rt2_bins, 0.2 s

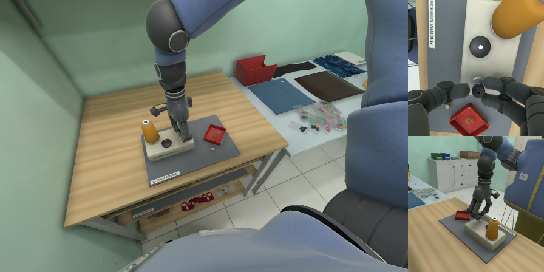R 522 -25 94, 1 1 -100, 98 19 1, 18, tips 0 -21 158, 15 19 160, -15 20 160. Camera 130 -21 546, 61 -14 -78, -23 -97 0

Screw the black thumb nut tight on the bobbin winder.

0 129 128 128 128 128 125 239 128 128 128 128 128 128 128 127 127
